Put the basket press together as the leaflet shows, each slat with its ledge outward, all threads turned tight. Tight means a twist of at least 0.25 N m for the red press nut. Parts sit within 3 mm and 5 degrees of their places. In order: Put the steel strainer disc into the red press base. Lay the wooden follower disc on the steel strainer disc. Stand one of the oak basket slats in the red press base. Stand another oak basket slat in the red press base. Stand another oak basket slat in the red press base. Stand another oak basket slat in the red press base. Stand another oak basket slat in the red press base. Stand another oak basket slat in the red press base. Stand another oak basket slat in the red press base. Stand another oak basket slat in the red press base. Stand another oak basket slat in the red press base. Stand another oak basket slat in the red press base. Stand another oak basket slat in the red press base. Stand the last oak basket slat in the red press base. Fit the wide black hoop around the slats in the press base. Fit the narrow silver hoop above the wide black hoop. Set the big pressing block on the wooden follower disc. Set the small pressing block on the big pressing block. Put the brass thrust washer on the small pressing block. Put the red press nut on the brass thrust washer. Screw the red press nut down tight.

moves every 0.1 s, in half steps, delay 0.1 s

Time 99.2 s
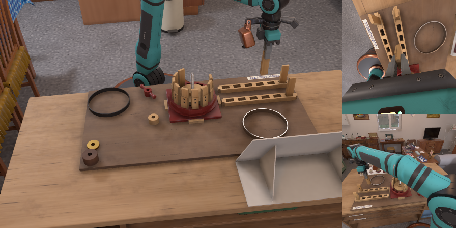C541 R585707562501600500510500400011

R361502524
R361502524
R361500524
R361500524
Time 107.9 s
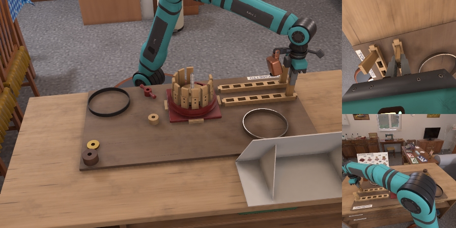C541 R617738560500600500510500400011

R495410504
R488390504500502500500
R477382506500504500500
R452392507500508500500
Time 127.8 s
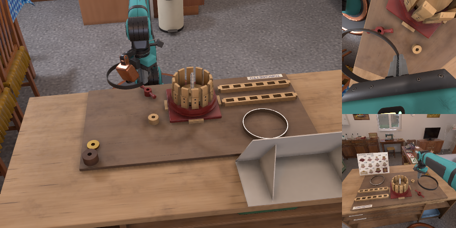C541 R470723550499600500571501430003

R611452460502584499500
R611456460503584500500
R611460463503582500500
R607476464503578500500
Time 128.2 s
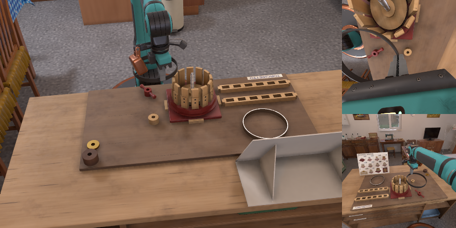C541 R489715542500600501529501404003

R598496466502572499500
R578518473502558499500
R558534480502544499500
R534534491502526499500
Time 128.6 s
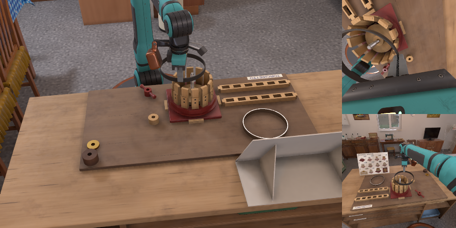C541 R505714536500600502485502401003

R516528495
R504514499502504499500
hold
hold
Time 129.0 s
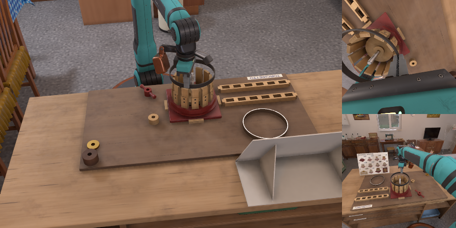C541 R510719534500600502474502403003

hold
R498508504503500500500
R498520504
R498526504
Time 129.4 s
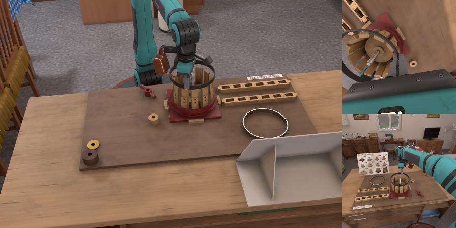C541 R510720534500600502474502403003

R500524503502500499500
R500514503
hold
hold
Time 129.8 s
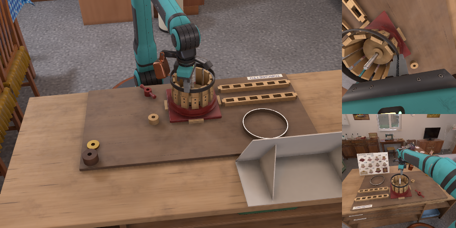C541 R510724534501600503474503403003

hold
R498498501500500500516
hold
hold
hold
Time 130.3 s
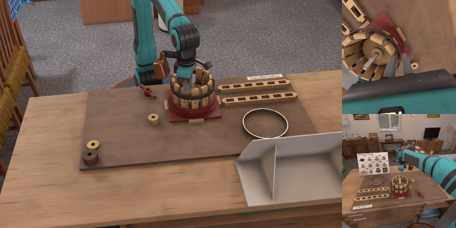C541 R510725534501600503474503403019

R500496503
R503488500
R512478496500502500508
R530474486500506500500
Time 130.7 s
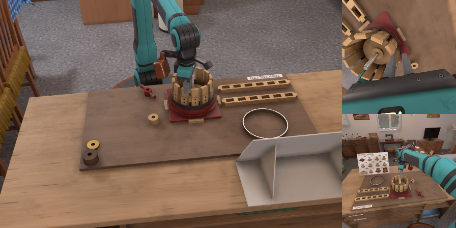C541 R510724534501600503474503403019

R553478476500512500500
R578496463500516500500
R596512454497520500500
R605528449497522500500
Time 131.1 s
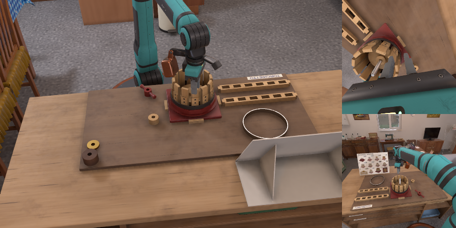C541 R520721529500600503467503406027

R607534448497522500500
R607536448499522498500
R609538447499522498500
R609536447499522498500
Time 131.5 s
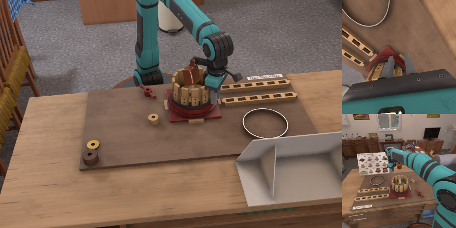C541 R538727520500600502455501411027

R607538448497522500500
R605542449497522500500
R602548452497520500500
R592558455499518498500
